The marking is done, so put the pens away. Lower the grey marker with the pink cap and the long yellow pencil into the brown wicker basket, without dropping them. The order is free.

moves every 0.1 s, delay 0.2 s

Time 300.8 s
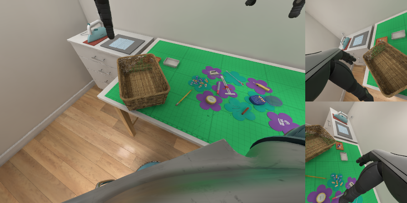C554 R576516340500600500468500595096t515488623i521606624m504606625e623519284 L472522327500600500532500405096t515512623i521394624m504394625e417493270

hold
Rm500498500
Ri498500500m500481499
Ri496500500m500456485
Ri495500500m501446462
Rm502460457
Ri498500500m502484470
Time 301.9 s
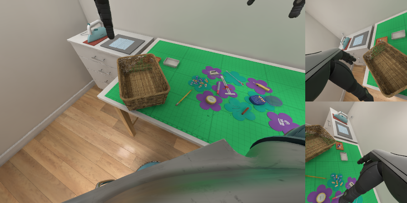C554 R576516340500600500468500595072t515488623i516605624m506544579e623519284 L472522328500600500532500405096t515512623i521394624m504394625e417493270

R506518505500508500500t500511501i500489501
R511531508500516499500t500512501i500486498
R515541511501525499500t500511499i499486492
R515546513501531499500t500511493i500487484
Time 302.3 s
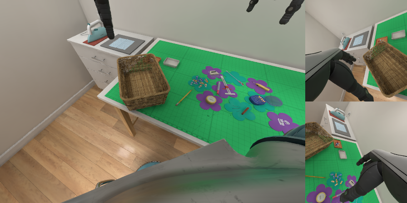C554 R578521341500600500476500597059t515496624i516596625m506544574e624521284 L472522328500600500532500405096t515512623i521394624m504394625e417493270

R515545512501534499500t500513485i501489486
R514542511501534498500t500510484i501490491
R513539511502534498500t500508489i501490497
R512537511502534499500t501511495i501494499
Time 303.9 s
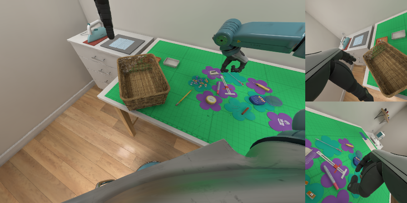C554 R601589359507600497598492484007t518531605i518562606m506543573e611527304 L472522328500600500532500405096t515512623i521394624m504394625e417493270

R515554512501511500500t500499500
R511546508
R505534504501500500500
R501520501
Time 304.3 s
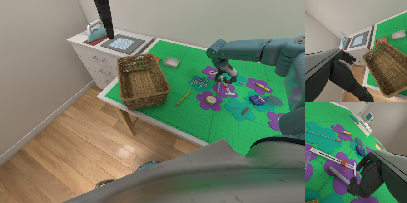C554 R607612364508600495590491457012t517528606i518566608m506544574e600536313 L472522328500600500532500405096t515512623i521394624m504394625e417493270

hold
R501501500
hold
hold
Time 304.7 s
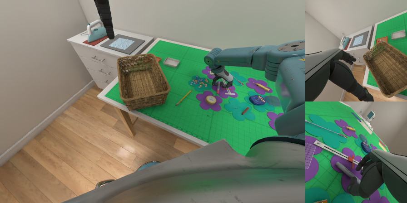C554 R607619365508600496590492457012t517528606i518566608m506544574e597541315 L472522328500600500532500405096t515512623i521394624m504394625e417493270

R500501500
R499503500
R499505500500499499500
R499505501
R500505501
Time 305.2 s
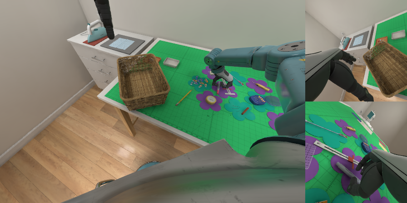C554 R608620365508600496590492457012t517528606i518566608m506544574e597541315 L472522328500600500532500405096t515512623i521394624m504394625e417493270

R500505500
R500506500
R500506500
R499505500
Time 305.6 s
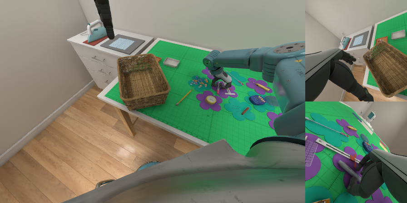C554 R607622365508600496590491458012t517528606i518566608m506544574e596543316 L472522328500600500532500405096t515512623i521394624m504394625e417493270

R500500500
hold
hold
hold
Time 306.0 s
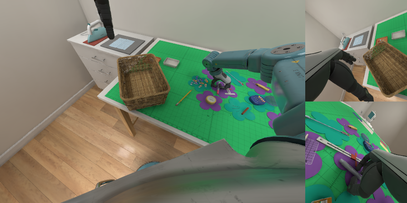C554 R607623365508600497590491458011t517529606i518566608m506544574e595543316 L472522328500600500532500405096t515512623i521394624m504394625e417494270

hold
Rt500499501
Rt501500501i500499500
Rt500504500i500495500
Rt500505500
Ri500495500
Ri500495500
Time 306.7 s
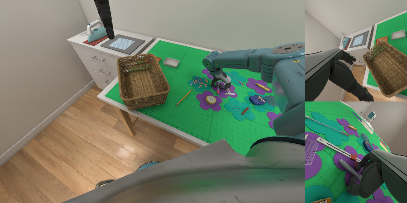C554 R607623365508600496590491458010t517529606i518564608m506544574e596543316 L472522328500600500532500405096t515512623i521394624m504394625e417493270

Ri500495500
Rt500502500i500495500
Rt500501500i500499500
Rt500500499i500498498m500500499
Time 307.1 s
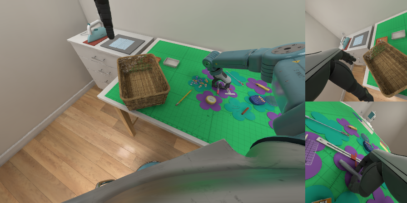C554 R607623365508600496590491458003t517533606i518558608m506544574e595543316 L472522328500600500532500405096t515512623i521394624m504394625e417493270

R500501500t501502498i501497497m500500497
Ri501497498
Rt501503499i501497499m500500497
R500501500m500500497
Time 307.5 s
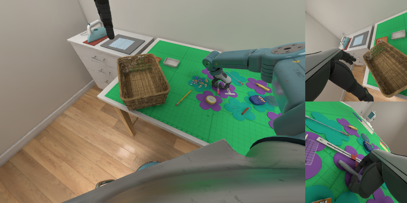C554 R607623365508600496590491458002t517533606i519557607m506544573e595543316 L472522328500600500532500405096t515512623i521394624m504394625e417493270

Ri500496499m500500497
Rm500500497
R500502500
Rt500502499m500500497
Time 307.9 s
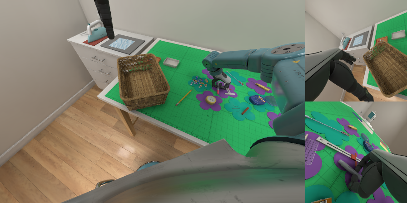C554 R607623365509600496590491458001t518534606i519557608m506544569e595543316 L472522328500600500532500405096t515512623i521394624m504394625e417493270

R500501500
hold
hold
R500494499
R499485499
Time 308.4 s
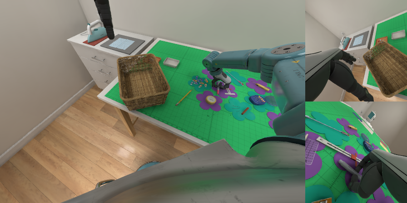C554 R607623365508600496590491458001t518534606i519557608m506544565e595543316 L472522328500600500532500405096t515512623i521394624m504394625e417493270

R492475499
R481470498
R465470497
R451474496
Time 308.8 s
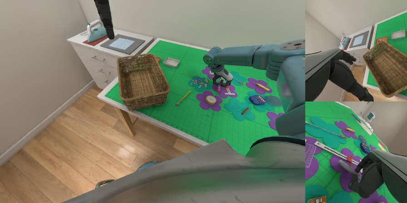C554 R605616365508600497590491458001t518534606i518557608m506544565e597540315 L472522328500600500532500405096t515512623i521394624m504394625e417493270

R443477495
R441478494e477489512
R441478494500500501500e472483513
R441478493500498502500e470480512
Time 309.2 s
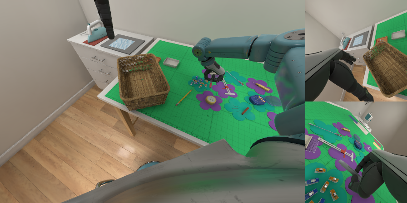C554 R584605363509600497590491458001t518534606i518557608m506544565e594535317 L472522328500600500532500405096t515512623i521394624m504394625e417493270

R442478493500496503500e469478510
R442478494500495504500e469481508
R442478494501494505500e469481506
R442478494501494506500e467482505
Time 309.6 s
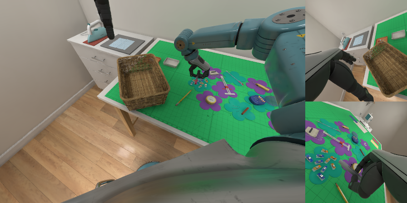C554 R562597360507600498592493461001t518534606i518557608m506544565e581527322 L472523328500600500532500405096t515512623i521394624m504394625e417494270

R442479494501493506500e465482503
R442480494501492506500e464482501
R441482494501492507500e463485499
R440487493501492507500
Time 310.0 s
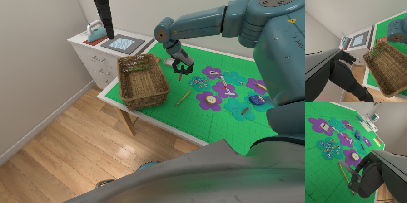C554 R534586358498600500596502471001t518534606i518557608m506544565e567520324 L472523328500600500532500405096t515512623i521394624m504394625e417494270

R441499494502493506500
R443513494502493506500
R449529495501493505500
R456541495501494505500
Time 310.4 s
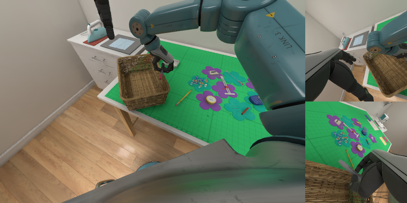C554 R509583355490599501598510482001t518534606i518557608m506544565e550516324 L472523328500600500532500405096t515512623i521394624m504394625e417494270

R463549496501496504500
R468551497501497503500
R477549498
R486544499
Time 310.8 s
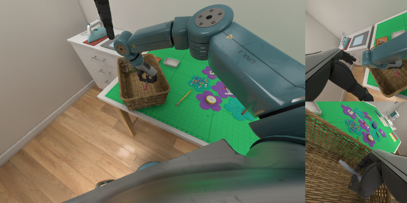C554 R490601353484599501598516490001t518534606i518557608m506544565e535527323 L472523328500600500532500405096t515512623i521394624m504394625e417494270

R494535500
R498525500
R500513500e500512499
hold
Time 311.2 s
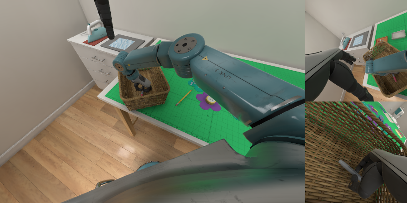C554 R485618352483599501598517490001t518534606i518557608m506544565e525540319 L472523328500600500532500405096t515512623i521394624m504394625e417494270

hold
hold
hold
R500500500
R500502500
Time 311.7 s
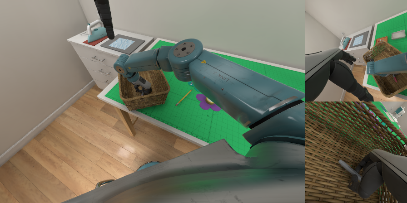C554 R485620352483598501598517491001t518534606i518557608m506544565e525543319 L472522328500600500532500405096t515512623i521394624m504394625e417493270

R500504500
R500506500e501508499
R500506500e501509499
R500500500e500499500
hold
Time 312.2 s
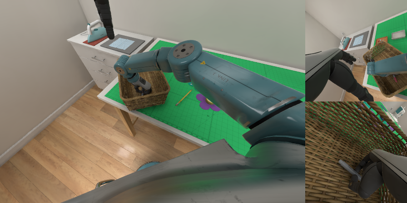C554 R485621352483598502598517491001t518534606i519556608m506544565e525545319 L472522328500600500532500405096t515512623i521394624m504394625e417493270

hold
hold
hold
hold
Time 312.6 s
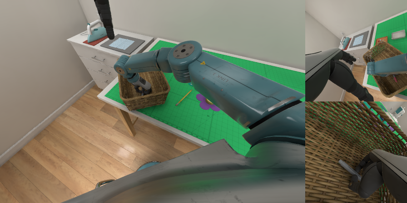C554 R485621352483599502598517491001t518534606i519556608m506544565e525545319 L472523328500600500532500405096t515512623i521394624m504394625e417494270

R500499500m500501499
R500498500t500501500i500499500
Rt500499500i500501500m500499500
Rm500499501
Rt500498500i500502500
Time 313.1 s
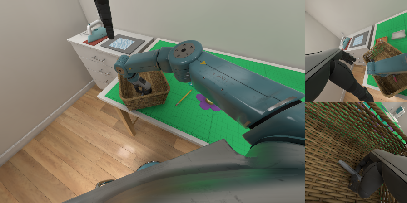C554 R485621352483598501598517491002t518534606i518557608m506545564e525544319 L472522328500600500532500405096t515512623i521394624m504394625e417493270

Rt500497500i500502499
Rt500495500i499505500
R500498500t500498500i499504500m500500504
R500492500i500504500m500500506
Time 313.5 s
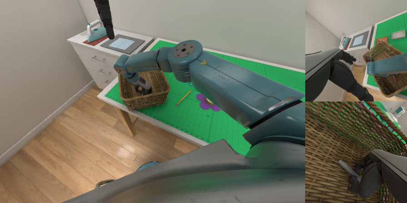C554 R485621352483598501598517491006t518531606i518559608m506544565e525544319 L472522328500600500532500405096t515512623i521394624m504394625e417493270

R501482500i500502500m500500506
R506469500500502500500m500500505
R513458499499504499500
R522451497498507498500
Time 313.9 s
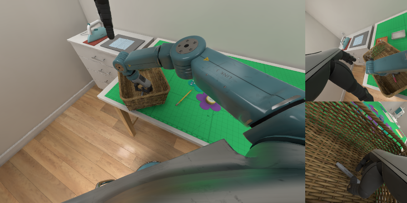C554 R485615352483598502598517490009t518530606i518564608m506543572e526542320 L472522328500600500532500405096t515512623i521394624m504394625e417493270

R529449496497510496500
R536450496496513495500
R540455496495515495500e530470503
R547465495494516495500e533467500
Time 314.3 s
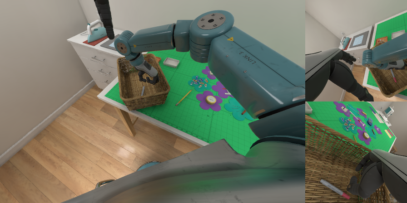C554 R493597351485599501597515481009t518530606i518564608m506543574e536530324 L472522328500600500532500405096t515512623i521394624m504394625e417494270

R554478494494517495500e538472499
R558495494494517495500
R557512494495517495500
R552529495495516494500
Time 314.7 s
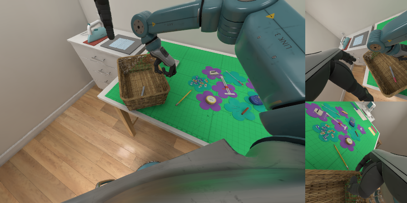C554 R516582349492600497590505456009t518530606i518564608m506543574e551517324 L472523328500600500532500405096t515512623i521394624m504394625e417494270

R545539496495515495500
R539547496496513496500
R534550497497510496500
R526551498498506497500
